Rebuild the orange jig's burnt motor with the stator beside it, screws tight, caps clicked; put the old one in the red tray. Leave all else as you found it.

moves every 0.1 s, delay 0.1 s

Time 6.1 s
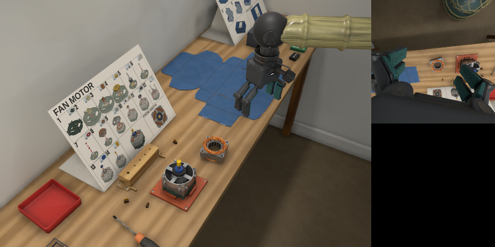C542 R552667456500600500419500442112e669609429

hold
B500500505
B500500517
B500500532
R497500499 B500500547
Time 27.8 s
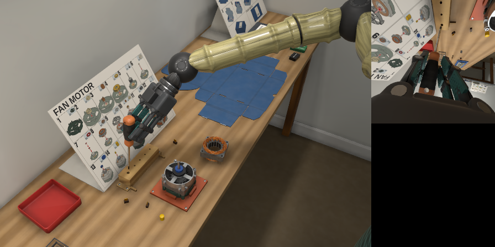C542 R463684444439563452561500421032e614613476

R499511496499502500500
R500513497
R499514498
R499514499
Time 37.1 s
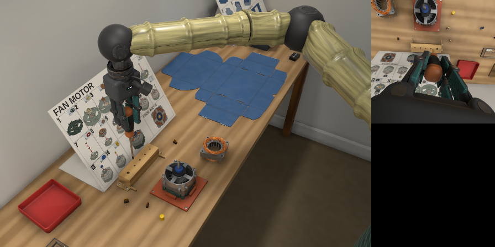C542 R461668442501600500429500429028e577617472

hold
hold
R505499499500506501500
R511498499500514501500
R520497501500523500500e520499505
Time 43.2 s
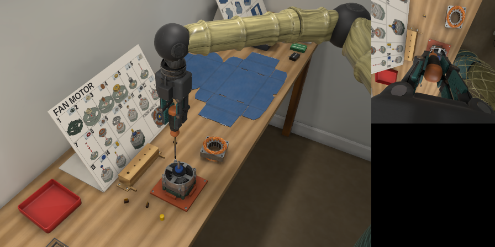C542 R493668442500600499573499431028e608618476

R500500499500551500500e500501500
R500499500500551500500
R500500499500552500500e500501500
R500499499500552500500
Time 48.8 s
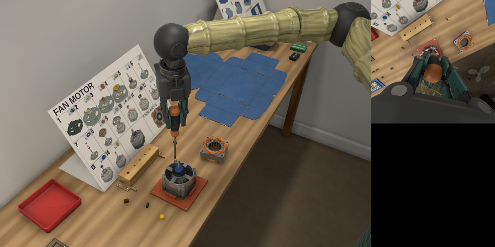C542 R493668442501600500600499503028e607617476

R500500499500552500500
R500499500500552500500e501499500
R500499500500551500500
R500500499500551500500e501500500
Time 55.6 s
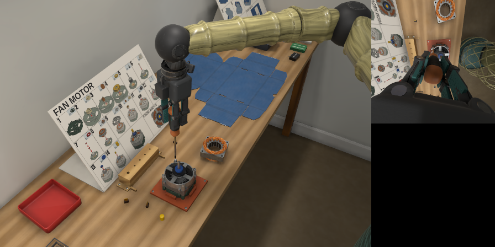C542 R493669443500600499547500412027e608616476

R501499499500551500500e501500500
R500498499500550500500
R500500499500550500500e499501500
R500500499500550500500
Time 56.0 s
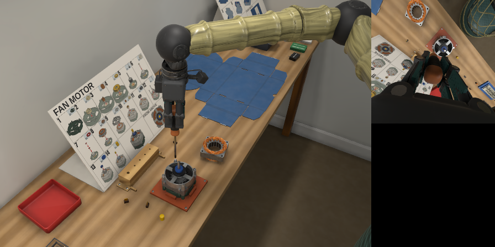C542 R493669442499600500473500404027e609616476

R500499499500549500500e500499500
R500499499500549501500
R500499499500549501500e500501500
R500499499499549500500
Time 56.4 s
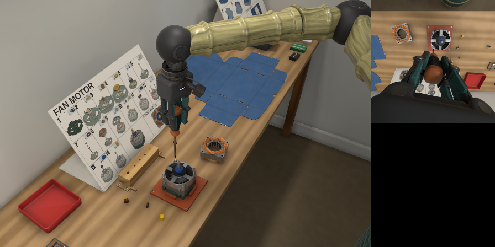C542 R493669442499600501415500448027e609615476

R500501499499549500500e499500500
R500500499500550500500
R500499499500551500500e499500500
R499498499500548500500
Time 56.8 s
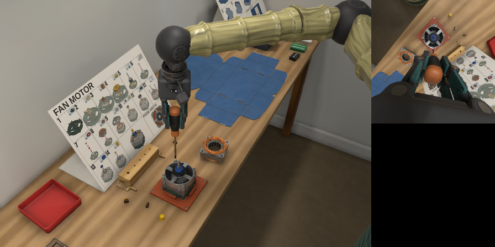C542 R493669442500600501402500521027e608615476

R500500499500530500500
R500499500500511500500
hold
hold
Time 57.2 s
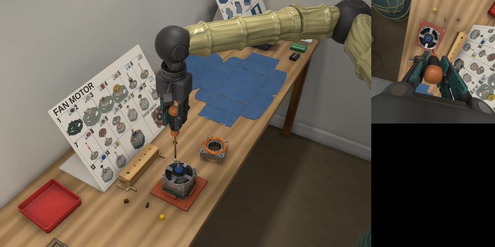C542 R493669442500600501411500546027e608614476

R500503499
R500506498
R500507499501500500500
R499506499501497500500
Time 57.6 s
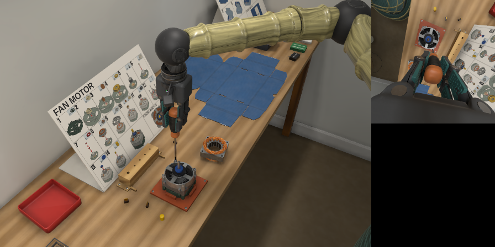C542 R493672442500600502411499546027e608615476

R500503499500479500500e500505500
R500502500500460500500
R500502500500451500500e502502500
R500502500500449499500
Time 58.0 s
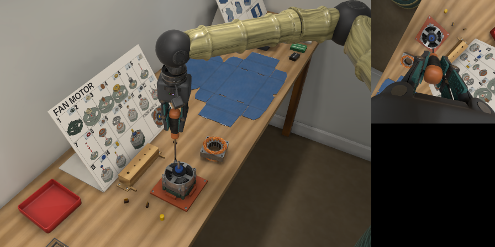C542 R493672442500600501400500499027e608616476

R500502500500449499500e500502500
R500502500500450500500
R500502500500449500500e501503500
R500502499501449500500
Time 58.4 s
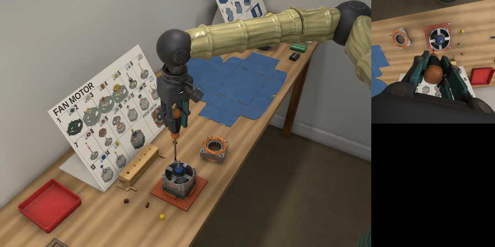C542 R493672442499600501428499430027e609616476

R499502499501449499500e498502500
R499502500501449499500
R499502500500450499500e499501500
R500502500500449500500
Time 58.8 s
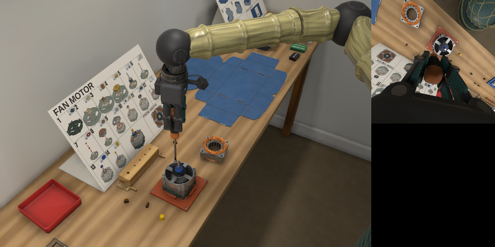C542 R493672443499600500496500400027e609616476

R500502499501449500500e499503500
R499502500501449500500
R499502500500449500500e499502500
R499502500500449500500
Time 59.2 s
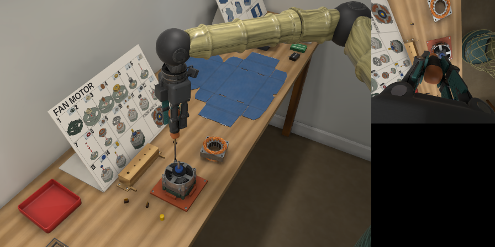C542 R493672443500600499566499425027e609617476

R500502499501449500500e499501500
R499502499501449500500
R499502499501449500500e498503500
R499502500500449500500
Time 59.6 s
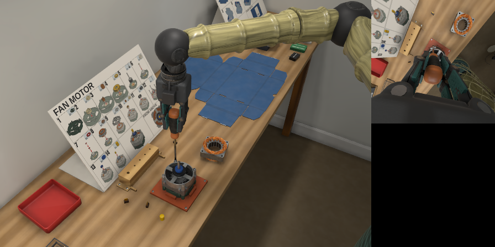C542 R493672442501600500600499491027e608617476

R500502500500449500500e500502500
R500502500500449500500
R500502499500449500500e499504500
R500502499500449500500
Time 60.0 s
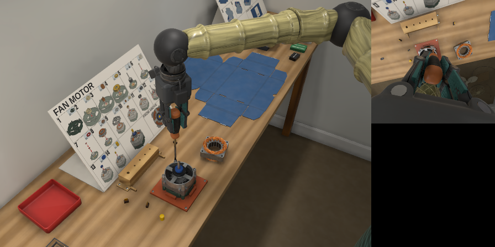C542 R493672442501600500578499562027e607617476

R500501500500450500500
R500497500500464500500e501499500
R499492500500485500500
R499490499500509500500
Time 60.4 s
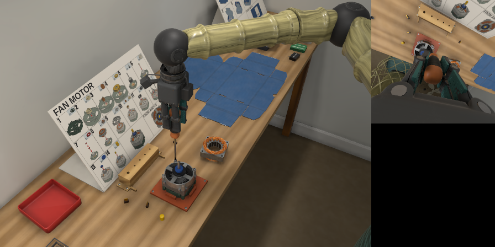C542 R493670442501600500539499592027e607617476

R500494499500528500500e500498500
R500499499500541500500e500500500
R500500500500548500500
R500500500500551501500e502500500
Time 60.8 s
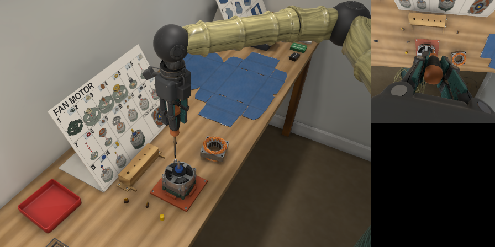C542 R493669442501600500582499558027e607615476

R500499500500552501500
R500499499500552500500e500500500
R500499499500551500500
R500500499500551500500e500502500
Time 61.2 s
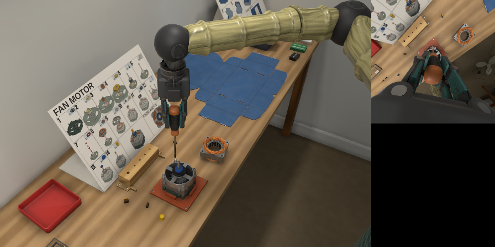C542 R493669442500600500599500483027e608615476

R500499500500551501500
R500500500500552501500
R500500499500552500500e500499500
R500499498500551500500
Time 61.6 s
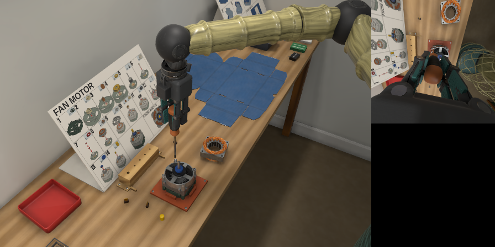C542 R493669443499600500558500419027e609615476

R500499499500551500500e500500500
R500499500500550500500
R500500499500549500500e500500500
R500499499500549501500
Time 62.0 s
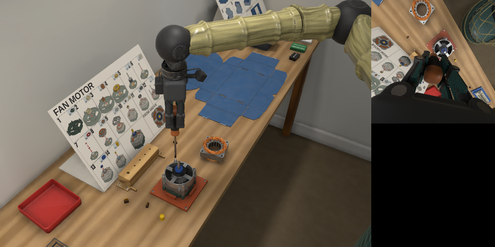C542 R493669443499600501486500401027e608615476

R500499499500549501500e500501500
R500498499499550501500
R500500499499550500500e499499500
R500500499500550500500
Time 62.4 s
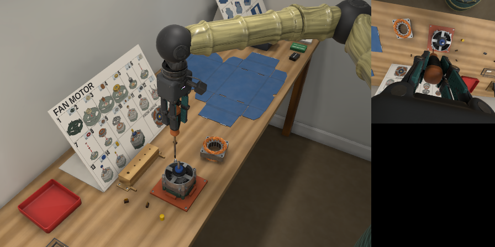C542 R493669442499600501422500437027e609614476

R500500499500550500500e499500500
R500500499500551500500
R500499499500552500500e498500500
R500499499500552501500
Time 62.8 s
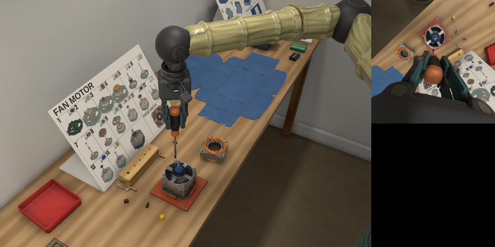C542 R493669442500600502400500509027e608614476

R500499499500542501500e500502500
R500499499500521500500
hold
hold
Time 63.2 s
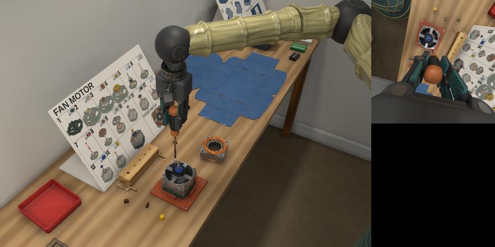C542 R493669442500600502411500545027e608614476

R500499499500500500500
R500501500
R500504500
R500506500
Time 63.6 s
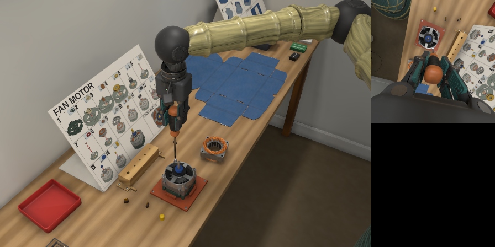C542 R493670442500600501411500546027e608615476

R500506499
R500504499500491500500
R500502499500471500500
R500502500500456500500e502501500
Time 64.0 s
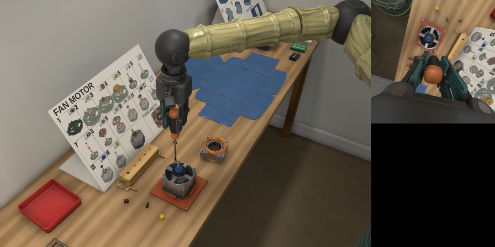C542 R493672442500600502404500528027e608614476

R500502500500450500500
R500502500500449500500e501504500
R500502500500449500500
R500502500501450500500e501502500
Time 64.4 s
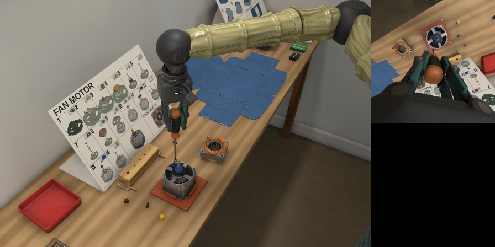C542 R493672443499600501411499455027e609615476

R500502499501449500500
R499502500501449499500e498502500
R499502500501450499500
R499502500501449500500e500502500
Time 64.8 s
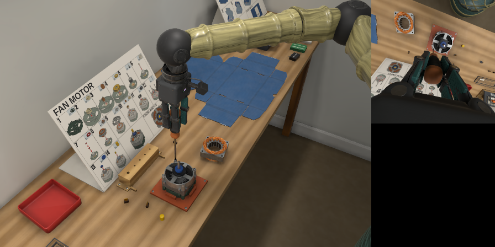C542 R493672443499600500467500406027e609615476

R500502500501449500500
R500502500501449500500e500501500
R499502500501450500500
R499502500501450500500e498504500
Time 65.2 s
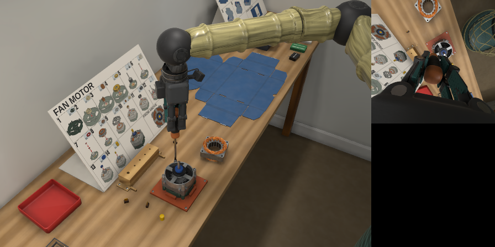C542 R493672443499600499541500409027e609615476

R499502500501450500500
R499502500501449500500
R499502500501449500500e498503500
R499502499501449500500
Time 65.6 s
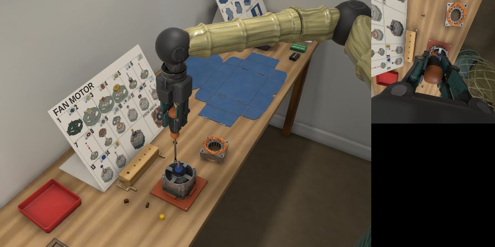C542 R493671443500600499592499461027e608616476

R499502500500449501500
R500502500500449501500e501503500
R500501499500449501500
R499501499500448500500e498503500
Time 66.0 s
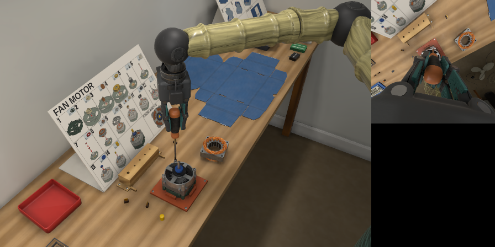C542 R493671442501600499594499535027e608617476

R499501499500449500500
R500501499500450501500
R500500500500454501500e501503500
R499495500500472500500
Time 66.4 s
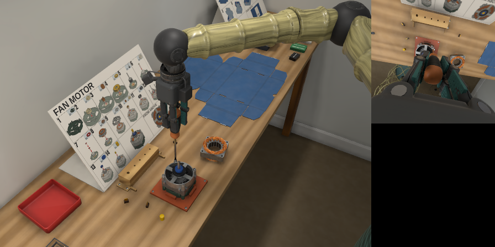C542 R493671442501600500546499589027e607617476

R499490500500495500500
R500491499500518501500
R500496499500535500500
R500499499500544500500e500500500
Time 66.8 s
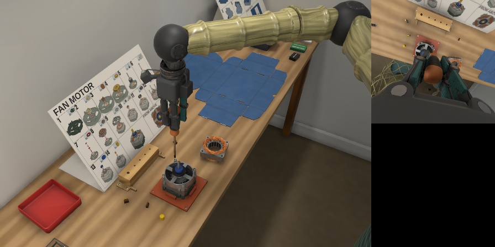C542 R493669442501600500562500578027e607615476

R499500500500549500500
R500500500500551500500e501499500
R500499499500552500500
R500499499500551501500e502501500
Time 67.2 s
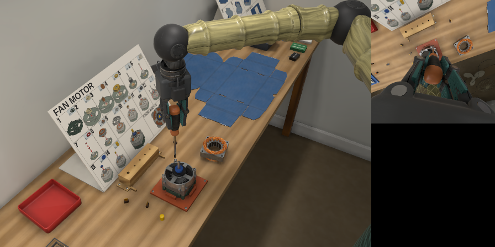C542 R493669443501600499599499514027e608615476

R500499499500551501500
R501500500499551500500e502500500
R500499500499552500500
R500500499500552500500e501499500
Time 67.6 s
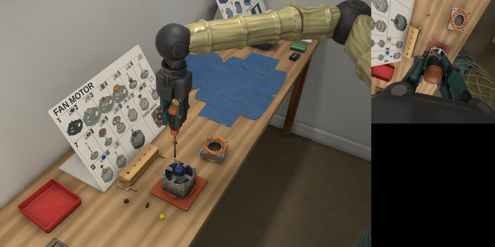C542 R493669443499600499580500441027e609615476

R500499498500551500500
R500500499500550500500e500500500
R500499499500550500500
R500500499500549500500e499501500
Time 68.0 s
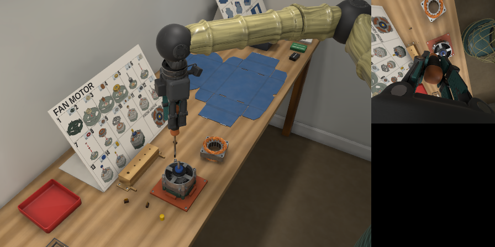C542 R493669443499600500517500401027e609614476

R500499499500549500500
R500499499500549500500e499499500
R500499499500550500500
R500500499500550500500e499500500
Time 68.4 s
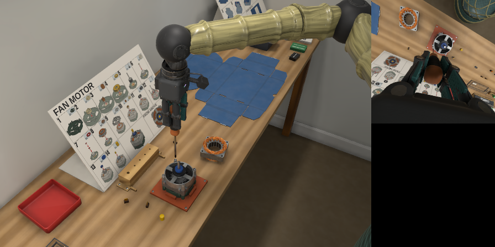C542 R493669443499600501445500416027e609614476

R500499499500549500500
R500499499500549500500e499499500
R500499499500551501500
R500500499500551501500e500501500
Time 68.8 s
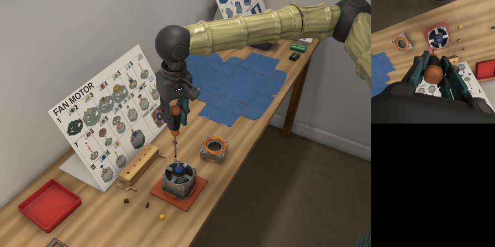C542 R493669442500600501403500476027e608613476

R500499499500552500500
R500500500499551500500e499501500
R499499500500536500500
R500500499500515500500
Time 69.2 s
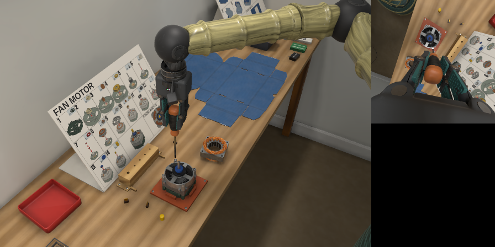C542 R493669443501600501410500543027e608613476

hold
R500499499500501500500
hold
hold
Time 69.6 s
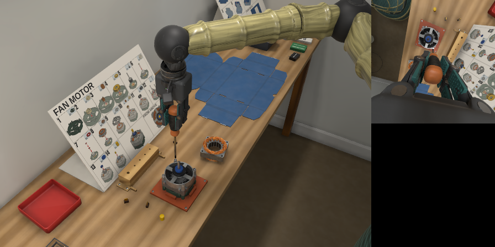C542 R493669442501600501412500547027e608613476

R500502499
R501505499
R501507500
R500506500501496501500
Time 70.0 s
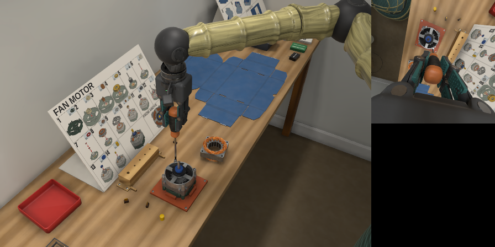C542 R493671442501600501411500546027e608614476

R500504499500478500500
R500502499500459500500e501503500
R500502499500450500500
R500502500500448500500e502502500
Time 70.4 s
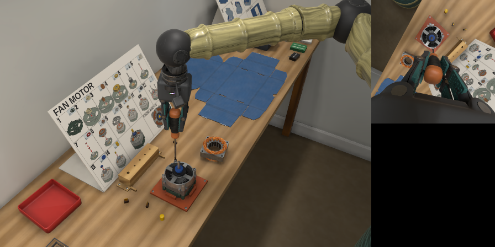C542 R493671442499600502400499497027e609614476

R500502500500449499500
R499502499500450499500e499502500
R499502499500450499500
R500502500500450500500e500505500
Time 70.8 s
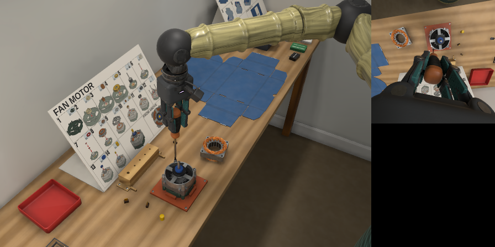C542 R493671442499600501429500430027e609614476

R500502500500450500500
R500502499500450500500
R499502499501450500500e499503500
R499502499501450500500
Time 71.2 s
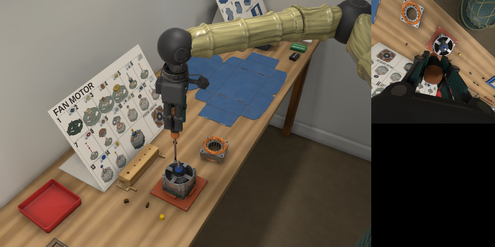C542 R493671442498600500496500400027e609615476

R500502500500449500500e500502500
R500502500500449500500
R500502500501448500500e499503500
R499502499501448499500
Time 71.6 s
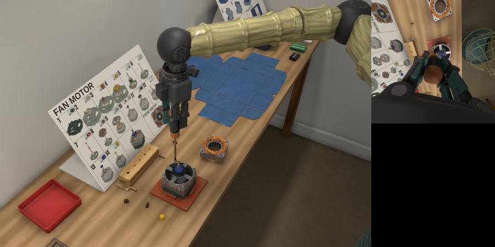C542 R493671443499600499566500425027e609615476

R499502499501448499500e496501500
R499502499500447500500
R500502499500447500500e498504500
R500502499500448500500
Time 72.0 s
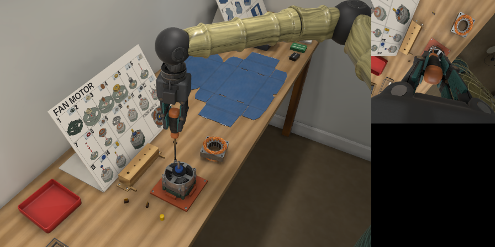C542 R493671442500600499600500493027e608616476

R500502500500448500500
R500502500500448500500e499503500
R500502499501448500500
R500499499501459500500
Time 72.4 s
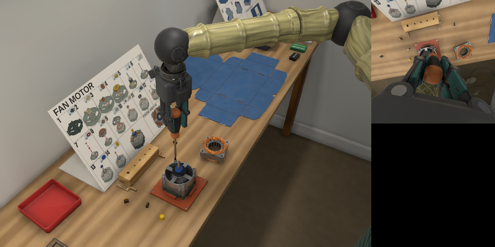C542 R493671442501600499576500565027e608616476

R499494500500480500500
R500490500500498500500
R500491499500509500500e500499500
R501495498500519500500e500502500
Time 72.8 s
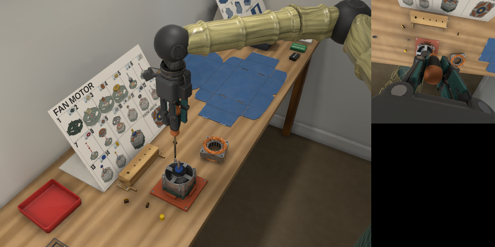C542 R493669443501600500568500574027e608615476

R502498498500530500500e502500500
R503498498501539500500
R505498496501545500500e503500500
R505499495500547500500e503502500
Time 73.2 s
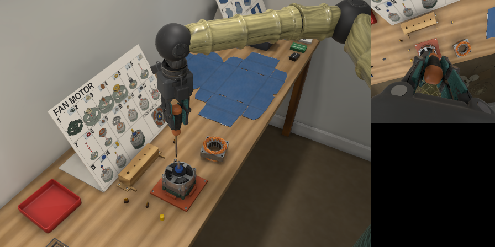C542 R494668442501600500596499527027e609615476

R505501495500549500500e504500500
R505500496500550500500e505497500
R506499496501550500500e504500500
R506499496501549500500
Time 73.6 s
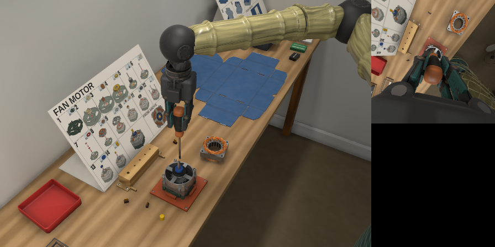C542 R497668440501600500589499454027e611614476

R506500496500549500500
R506500496500550500500e505499500
R506500496500551500500e505500500
R506499496501550500500e504500500
